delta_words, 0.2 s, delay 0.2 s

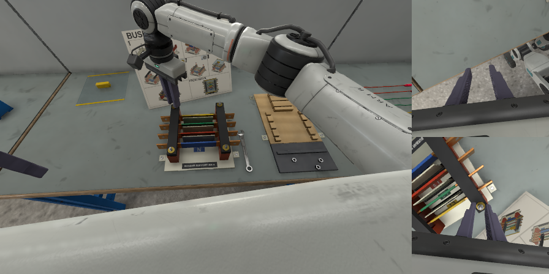R -118 378 388, 0 100 0, -78 0 63, 21. L -420 329 115, 0 100 0, 97 0 -26, 41. Base. Camera 470, 0 85 53, 100 0 0

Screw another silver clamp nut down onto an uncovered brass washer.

R right 51 up 24 near 22 ccw 20 L right 0 tipaway 0 B500500500
